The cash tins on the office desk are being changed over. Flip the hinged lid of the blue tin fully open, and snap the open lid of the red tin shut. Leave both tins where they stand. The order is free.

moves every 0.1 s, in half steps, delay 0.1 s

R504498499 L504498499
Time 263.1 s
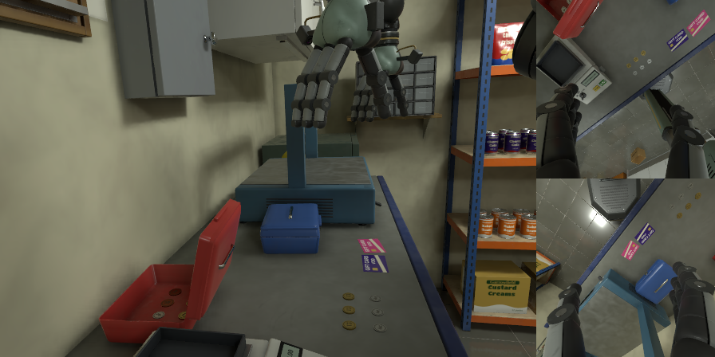C512 R567510463500600500417500445126t500425645i523574647m500574647r477574647e643428467 L527504379500600501584500555126t500576645i523426647m500426647r477426647e552427306

Lt500492504i500504502m500504502r500504502
Lt500462511i500514506m500514506r500514506
Lt500429507i500537510m500537510r500537510
Lt500405489i500557507m500557507r500557507
L503498500t500414476i500545504m500545504r500545504
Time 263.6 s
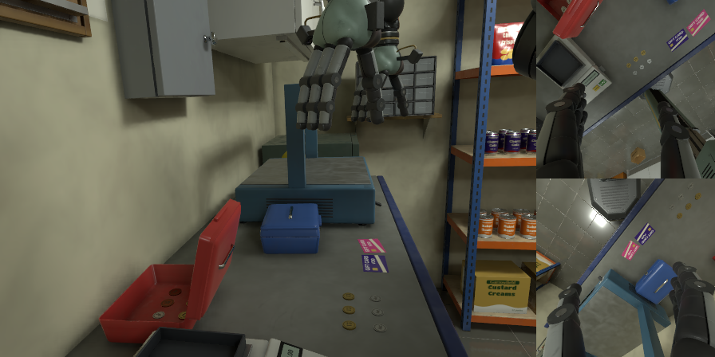C512 R567510463501600500417500445126t500425645i523574647m500574647r477574647e643428467 L527504379500600501584500555090t500547655i523440652m500440652r477440652e552427306

hold
Lt500476487
Lt500492496i500509498m500517498r500509498
Lt500497497i500517489m500527489r500517489
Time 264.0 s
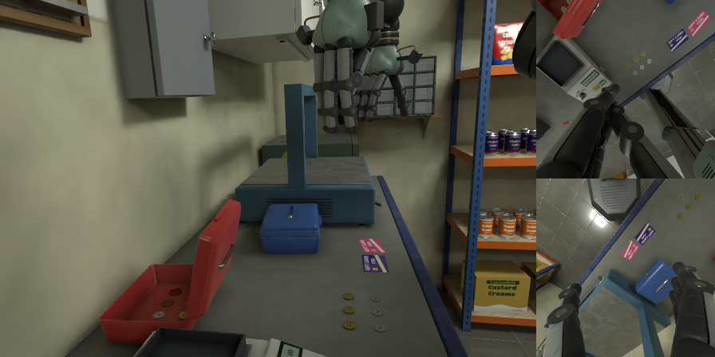C512 R567510463501600500417500445126t500425645i523574647m500574647r477574647e643428467 L527504379500600501584500555000t500479643i523483657m500468658r477483657e552427306

Lt500510500i500509473m500525473r500509473
Lt500513499i500501459m500520457r500501459
Lt500519500i500489464m500514460r500489464
Lm500514468
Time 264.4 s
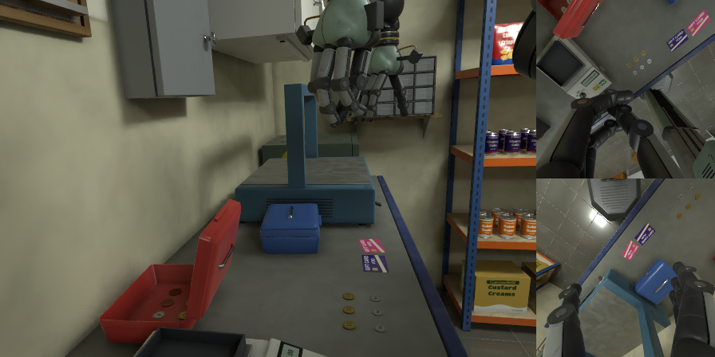C512 R567510463501600500417500445126t500425645i523574647m500574647r477574647e643428467 L527504379500600501584500555000t500482643i523501638m500473649r477501638e552427306

Lt500509500i500493493m500504485r500493493
Lt500506500i500497498r500497498
Lt500501499m500500496
L494510500500498503500m500501496
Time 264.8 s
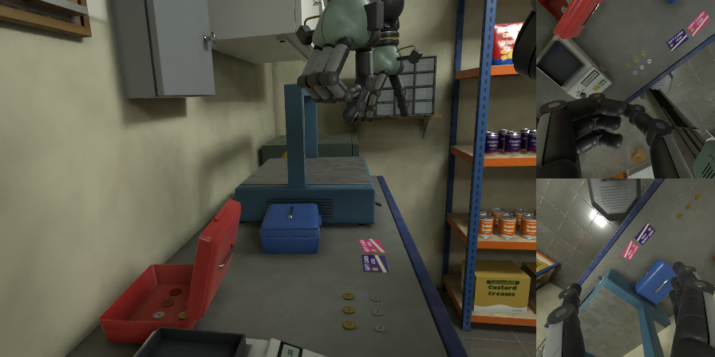C512 R567510463501600500417500445126t500425645i523574647m500574647r477574647e643428467 L527504379500600501584500555000t500499643i523490609m500486613r477490609e552427306

L480530503499498510500t500500501
L463552506499496516500m500501498
L453566507500494520500m500501499
L449572508500492523500
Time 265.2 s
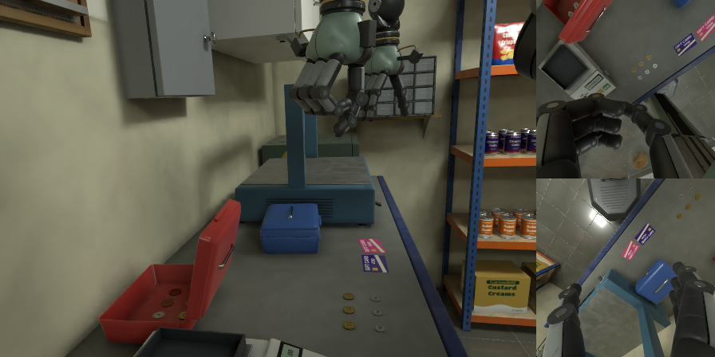C512 R567510463500600500417500445126t500425645i523574647m500574647r477574647e643428467 L522510380494600500582505556000t500501644i523489608m500487609r477489608e548428308

L448572507500492523500t500499501m500501499
L448570507499494521500
L446570508500494523500
L445572507500494523500m500501500
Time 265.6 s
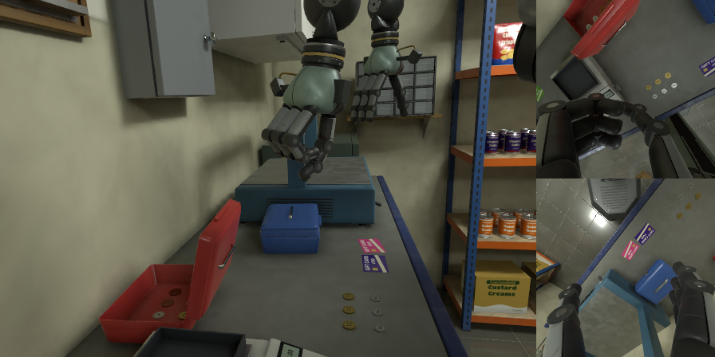C512 R567510463501600500417500445126t500425645i523574647m500574647r477574647e643428467 L510526382479598499578517561000t500500645i523489608m500488608r477489608e538432314

L443572508500492523500
L443570508499492524500
L443570508499494524500
L450560507500496520500
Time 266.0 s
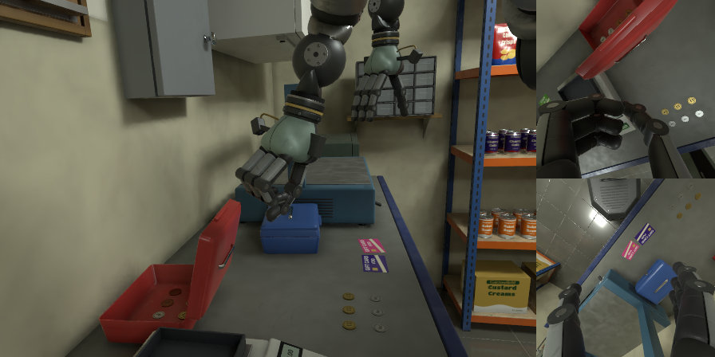C512 R567510463501600500417500445126t500425645i523574647m500574647r477574647e644428467 L496542384464593496570530565000t500500645i523489608m500489608r477489608e526437324

L460548506500496517500
R504498499 L476528501501496513500
L492510500
hold
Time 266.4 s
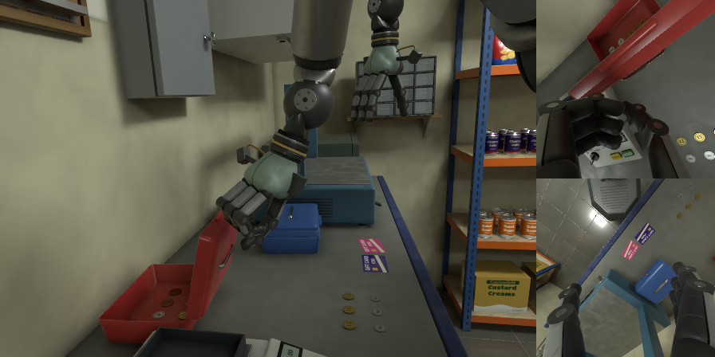C512 R567510463501600500417500445126t500425645i523574647m500574647r477574647e644428467 L487553385455589494565537566000t500500645i523489608m500489608r477489608e519443332

hold
hold
hold
hold
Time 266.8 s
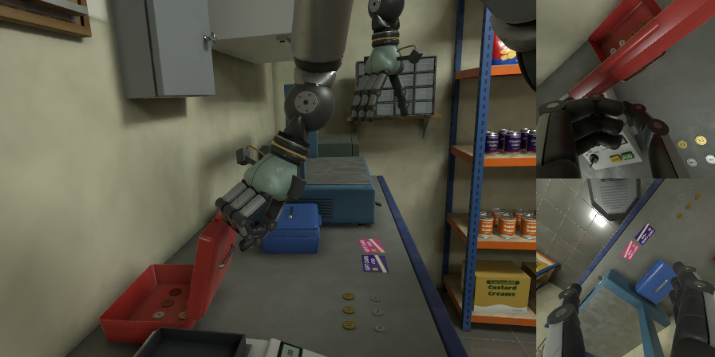C512 R567510463501600500417500445126t500425645i523574647m500574647r477574647e644428467 L487553385453588495564538567000t500500645i523489608m500489608r477489608e519443332

L506496500
L506496500
hold
hold
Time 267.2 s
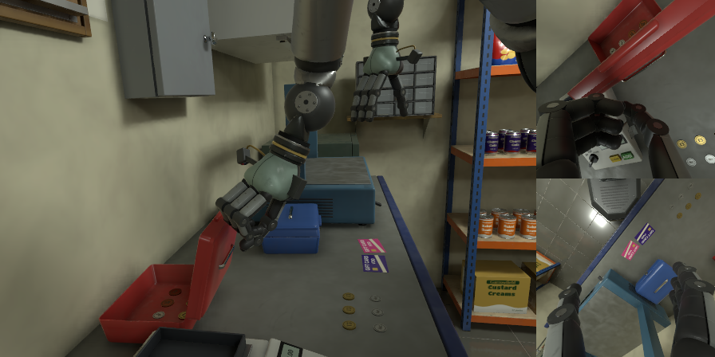C512 R567510463501600500417500445126t500425645i523574647m500574647r477574647e643428467 L487553385453588495564538567000t500500645i523489608m500489608r477489608e519443332

L497496500
L475490506
L449482511
L434476513
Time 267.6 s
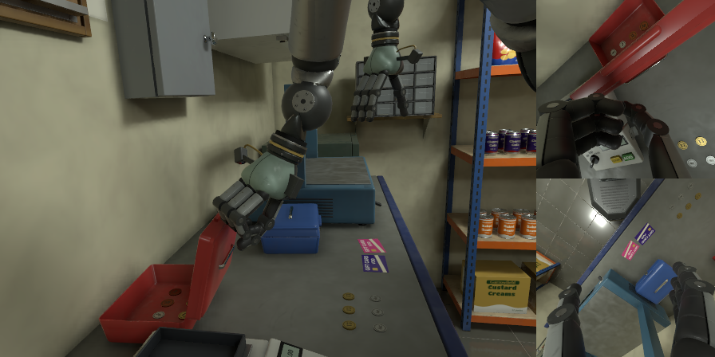C512 R567510463501600500417500445126t500425645i523574647m500574647r477574647e643428467 L484553386453588495564538567000t500500645i523489608m500489608r477489608e519443332

L426472511
L419476510
L412484511
L409500511
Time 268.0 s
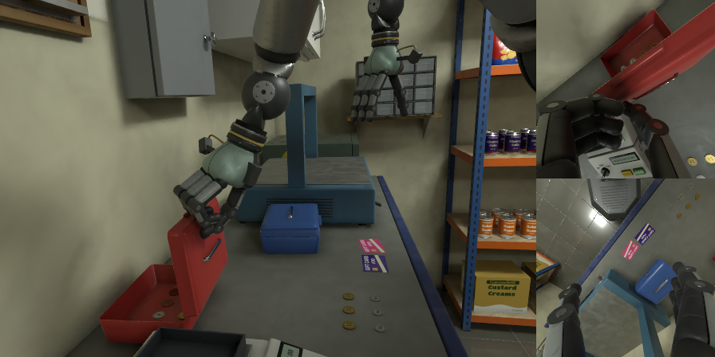C512 R567510463501600500417500445126t500425645i523574647m500574647r477574647e643428467 L468548389453588495564538567000t500500645i523489608m500489608r477489608e518443333

L407516511
L408534510
L417548510
L429560508
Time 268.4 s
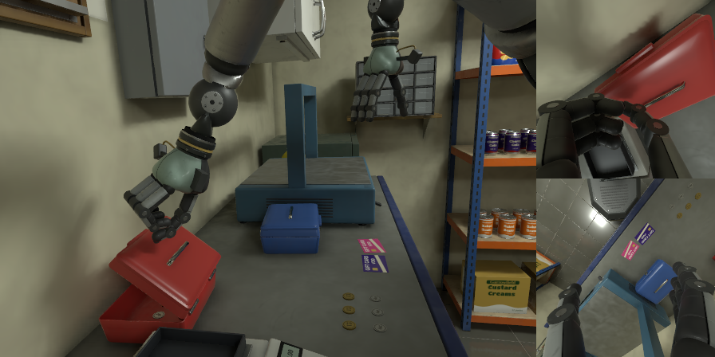C512 R567510463501600500417500445126t500425645i523574647m500574647r477574647e644428467 L450550391454588494564538567000t500500645i523489608m500489608r477489608e514448341

L443566506
L462558504
L477550503
L489540500
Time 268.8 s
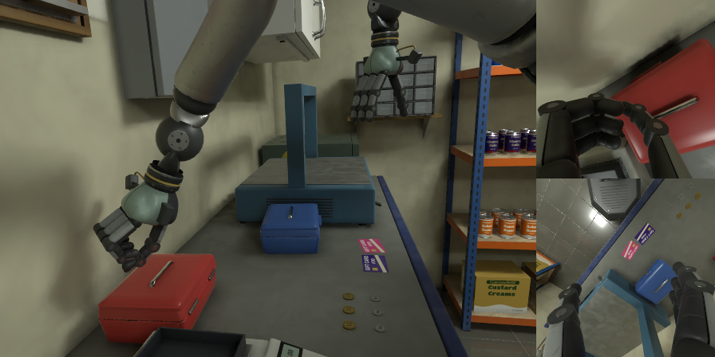C512 R567510463501600500417500445126t500425645i523574647m500574647r477574647e644428467 L434565393454588494564538567000t500500645i523489608m500489608r477489608e509456351

L496530501
L500516500
hold
Lt500503501
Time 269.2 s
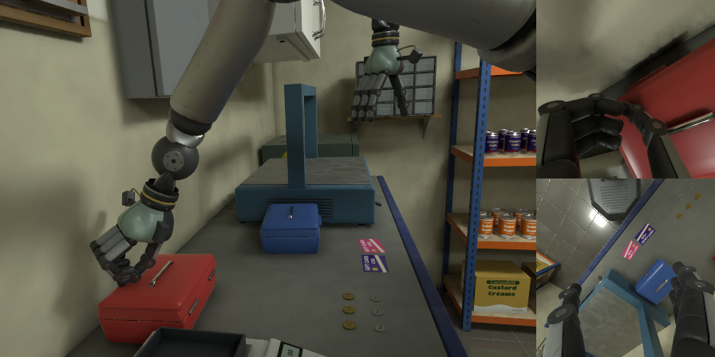C512 R567510463500600500417500445126t500425645i523574647m500574647r477574647e644428467 L432571394453588495564538567000t500497644i523489608m500489608r477489608e507460355

Lt500504502
L506498497
L518472496t500505503
L537440497t500505502
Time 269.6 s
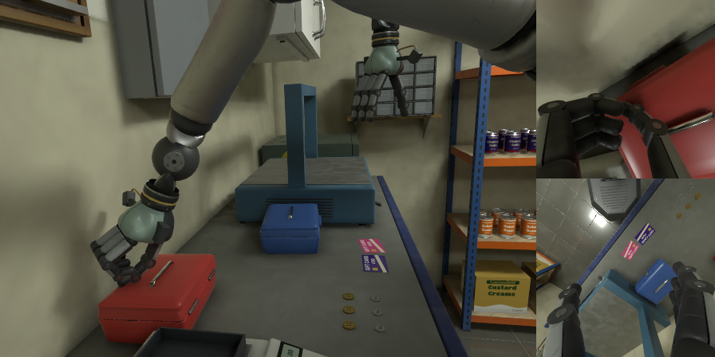C512 R567510463501600500417500445126t500425645i523574647m500574647r477574647e643428467 L432571394453588495564538567000t500498644i523489608m500489608r477489608e507460354

L552412499t500502501
L562402497t500500499
L564406499t500499499
L561412499e527458470
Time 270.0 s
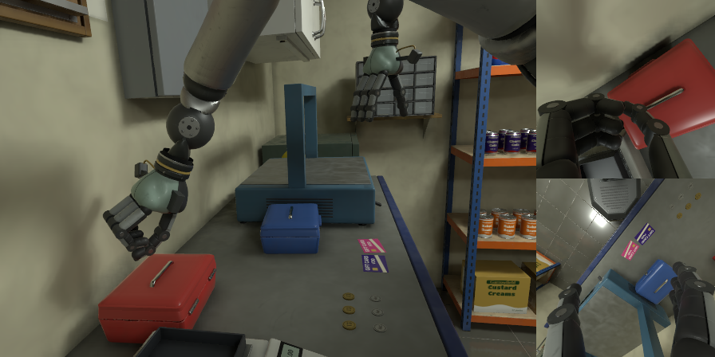C512 R567510463501600500417500445126t500425645i523574647m500574647r477574647e644428467 L441556393453588495564538567000t500501646i523489608m500489608r477489608e512450346

L551432497t500499500e521470476
L541448499
L525470500
hold
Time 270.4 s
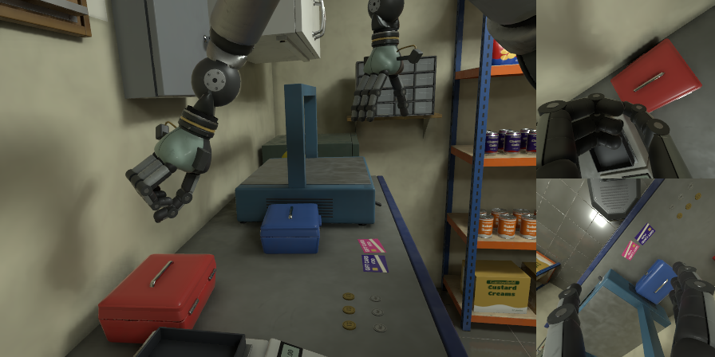C512 R567510463501600500417500445126t500425645i523574647m500574647r477574647e643428467 L452541393453588495564538567000t500500645i523489608m500489608r477489608e517442338

hold
L503498497
hold
Rt500501500
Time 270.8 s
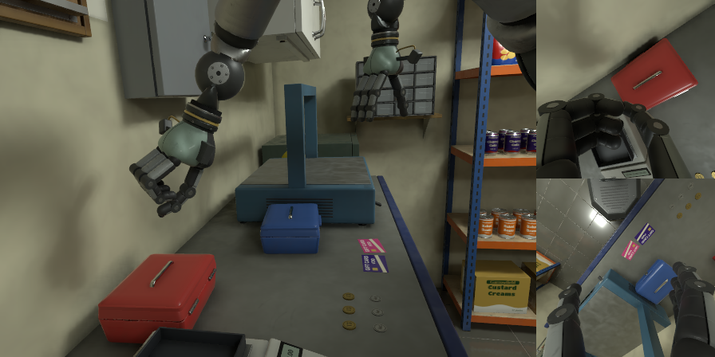C512 R567510463501600500417500445126t500425645i523574647m500574647r477574647e643428467 L453540393453588495564538567000t500500645i523489608m500489608r477489608e518441338

Rt500512505i500492504m500492504r500492504
Rt500546511i500474509m500474509r500474509
Rt500578504i500451510m500451510r500451510
Rt500599483i500451506m500451506r500451506
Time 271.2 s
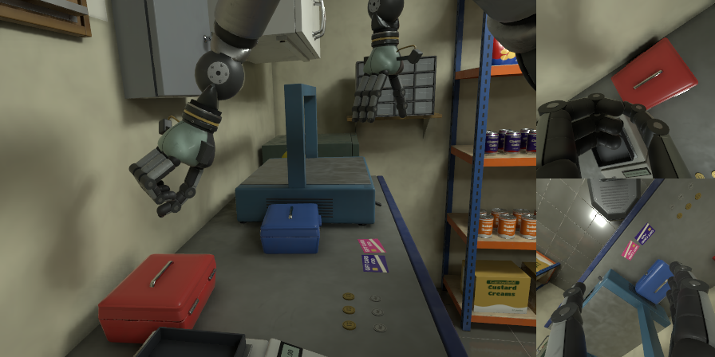C512 R567510463501600500417500445111t500437650i523566651m500566651r477566651e644428467 L453539393453588495564538567000t500500645i523489608m500489608r477489608e518442338

Rt500581474i500458500m500458500r500458500
hold
Rt500520487i500492499m500494500r500492499
Rt500508494i500496497m500482496r500496497
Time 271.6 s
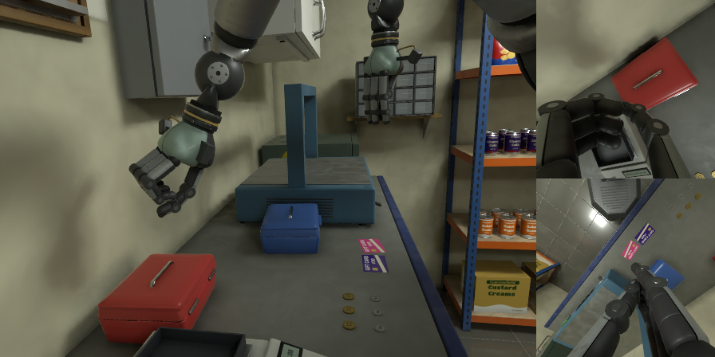C512 R567510463501600500417500445000t500519644i523514656m500529658r477514656e644428467 L453540393453588495564538567000t500500645i523489608m500489608r477489608e518442338

Rt500499497i500495486m500475485r500495486
Rt500486500i500496467m500477466r500496467
Rt500483500i500500459m500482457r500500459
Rt500482501i500507468m500487461r500507468
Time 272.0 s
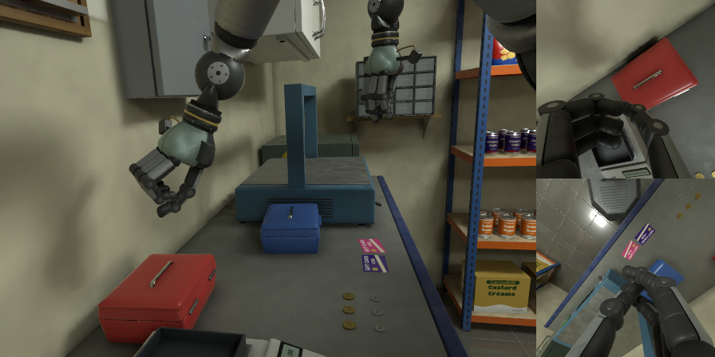C512 R567510463501600500417500445000t500517642i523503640m500526650r477503640e644428467 L453540393453588495564538567000t500500645i523489608m500489608r477489608e518442338

Ri500508485m500488473r500508485
Rt500492501
Rt500496500i500503498m500501496r500503498
R503504500500502503500t500499500m500499496
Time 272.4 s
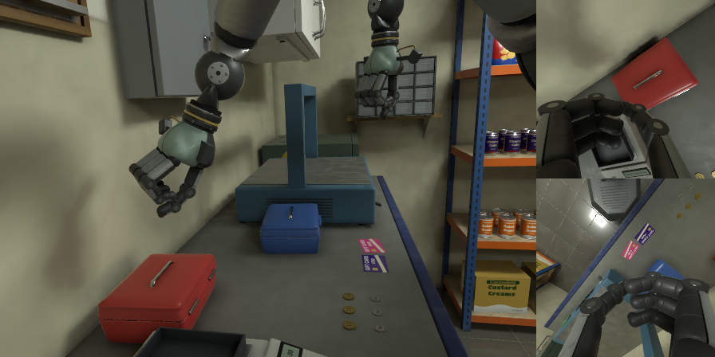C512 R567510463501600500417500445000t500500644i523510609m500513613r477510609e644428467 L453540393453588495564538567000t500500645i523489608m500489608r477489608e518442338

R497526503500508514500t500501500
R489550506499514527500t500500501
R482572510497516534500m500499499
R475588511497518537500
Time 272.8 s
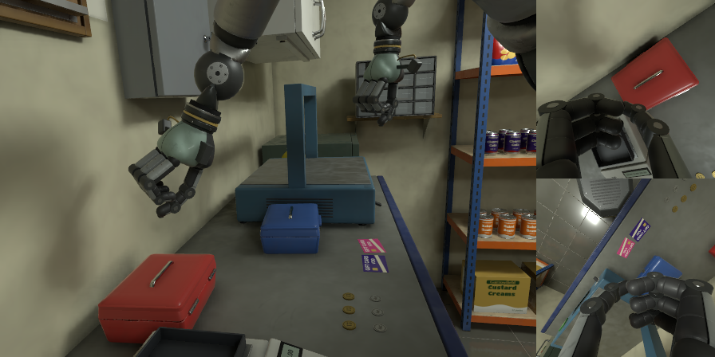C512 R565516464491600500414492449000t500500644i523511608m500513609r477511608e647432475 L453540393453588495564538567000t500500645i523489608m500489608r477489608e518442338

R470596510497518537500e516568561
R469596508500518537500t500501501m500499500
R469594508500518537500
R469594508499518535500
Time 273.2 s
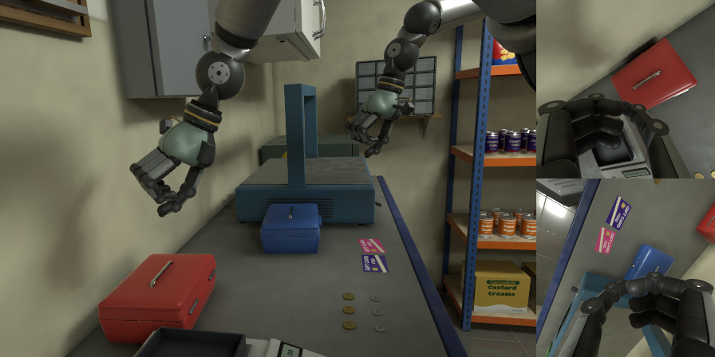C512 R558536467466594502413469461000t500499645i523511608m500512609r477511608e651446488 L453540393453588495564538567000t500500645i523489608m500489608r477489608e518442338

R469594511499518535500e497588537
R469596511499520538500e497592531
R469594511500518537500e493600524
R466598511500518537500e493608518
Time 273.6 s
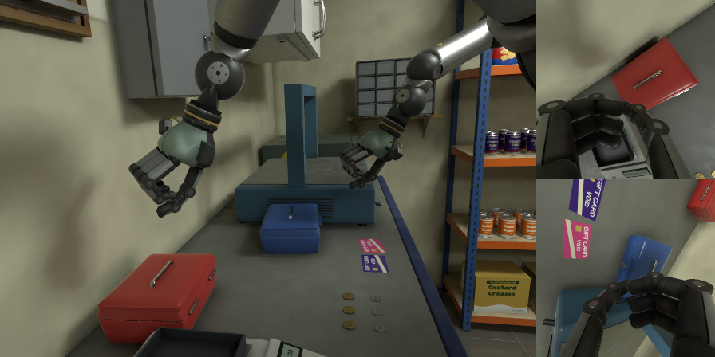C512 R550556469443582507420447473000t500500645i523511608m500511609r477511608e651465497 L453539393453588495564538567000t500500645i523489608m500489608r477489608e518442338

R463594511500518537500e492614511
R463590508499518535500e487608501
R469578506500518537500e486600492
R476558504501516535500
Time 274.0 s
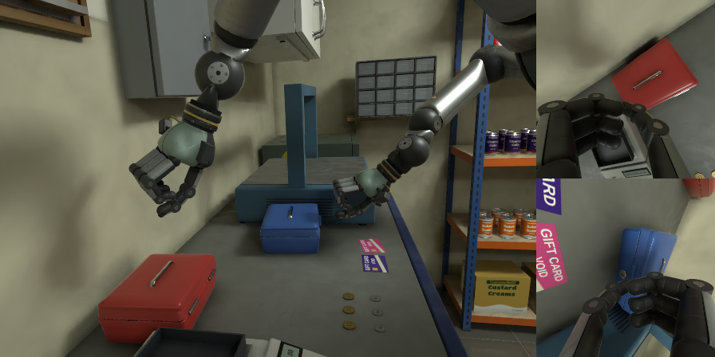C512 R541576472426566515433428484000t500500645i523511608m500511609r477511608e649487499 L453540393453588495564538567000t500500645i523489608m500489608r477489608e518442338

R490528504501510521500
hold
hold
hold
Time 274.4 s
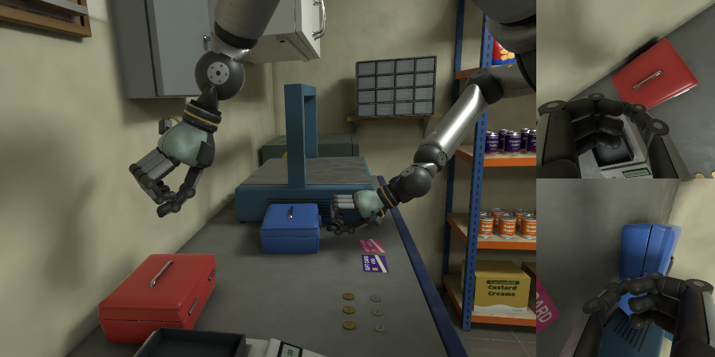C512 R537584473418554522443418489000t500500645i523511608m500511609r477511608e648499497 L453540393453588495564538567000t500500645i523489608m500489608r477489608e518442338

hold
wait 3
R504496499
hold
hold
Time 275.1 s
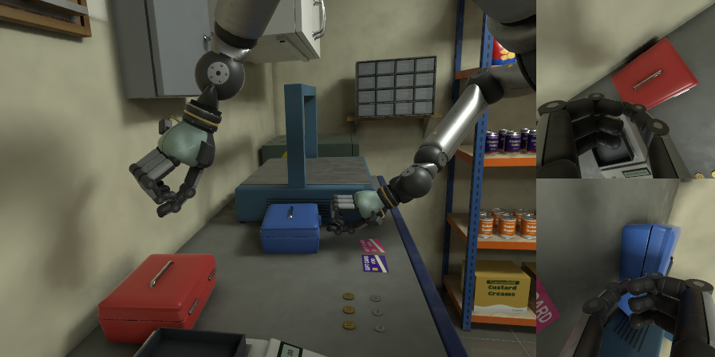C512 R537584473418553522444418488000t500500645i523511608m500511609r477511608e647499497 L453540393453588495564538567000t500500645i523489608m500489608r477489608e518442338

hold
R489498500
R477498500
R476498499
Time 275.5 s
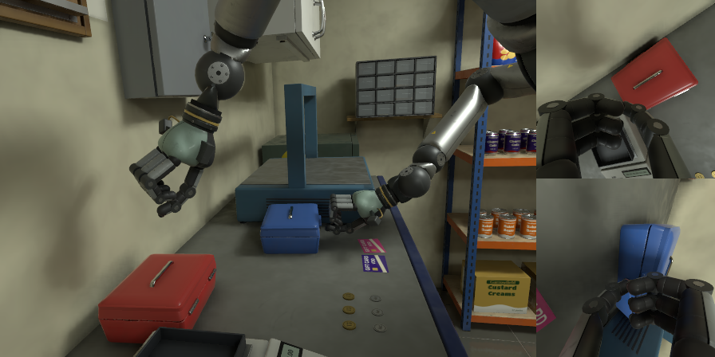C512 R535584473418553522444418488000t500500645i523511608m500511609r477511608e647499497 L453539393453588495564538567000t500500645i523489608m500489608r477489608e518442338

R484496501
R494490500
R500482500 L506496500
R503474500e499484501
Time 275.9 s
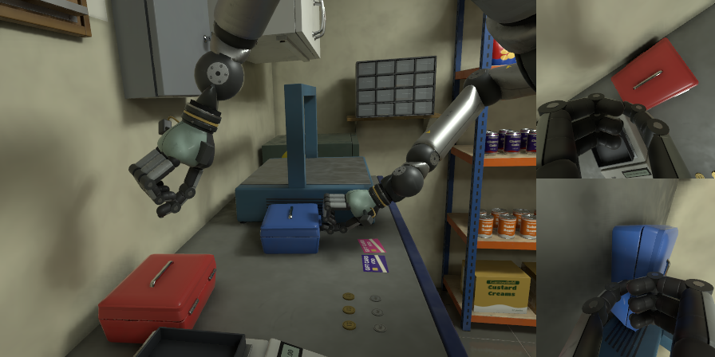C512 R532583473418553522444418488000t500500646i523511608m500511609r477511608e645500496 L453540393453588495564538567000t500500645i523489608m500489608r477489608e518442338

R500468500e500480503
R497456500t500503498e501476504
R494444500t500505497e504476504
R489434503e503466506
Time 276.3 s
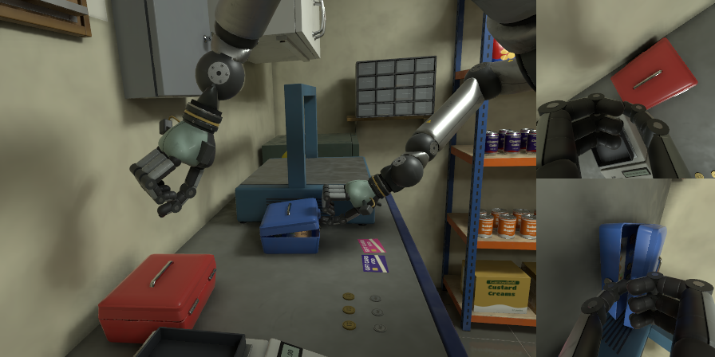C512 R531576473418553522444418488000t500497646i523511608m500511609r477511608e646495497 L453540393453588495564538567000t500500645i523489608m500489608r477489608e518442338

R480424503t500505497e497464503
R470424501e490470496
R460422503e482468490
R452430506t500504498e470470484
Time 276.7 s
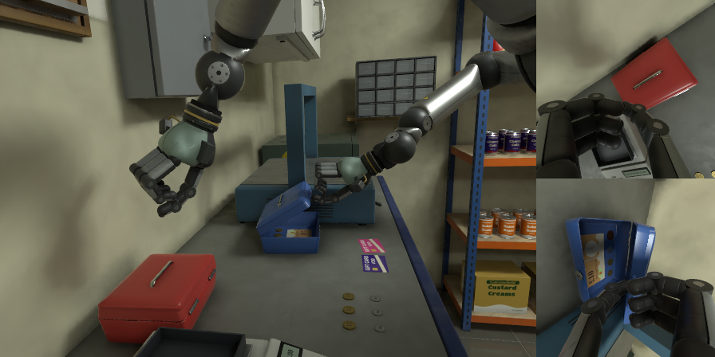C512 R527562474418553522444418488000t500499645i523511608m500511609r477511608e646488497 L453539393453588495564538567000t500500645i523489608m500489608r477489608e518442338

R446440506e465478479
R436444507e460482472
R434452507e456488467
R434460507501500501500e451494465
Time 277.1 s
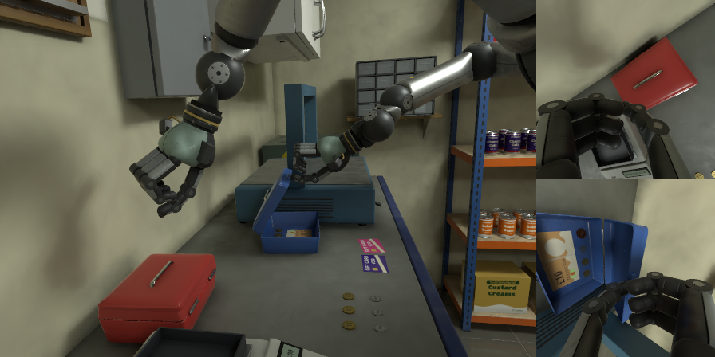C512 R515549475418553522444418488000t500502644i523511608m500511609r477511608e639483493 L453540393453588495564538567000t500500645i523489608m500489608r477489608e518442338

R434468507t500501500e452500460
R438478506t500500501e452504458
R445484507t500498501
R470490504t500498501
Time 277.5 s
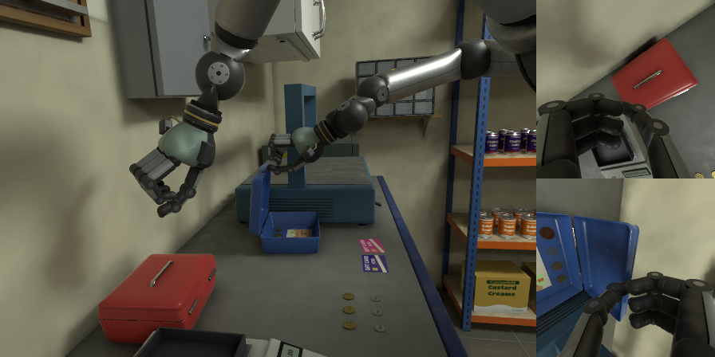C512 R498542477418553522444418488000t500502644i523511608m500511609r477511608e629482485 L453540393453588495564538567000t500500645i523489608m500489608r477489608e518442338

hold
hold
hold
hold
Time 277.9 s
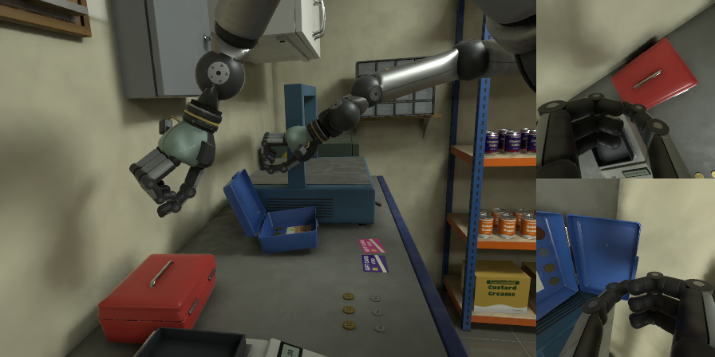C512 R496542478418553522444418488000t500501645i523511608m500511609r477511608e626482482 L453539393453588495564538567000t500500645i523489608m500489608r477489608e518442338

R501498499
hold
hold
R508496497
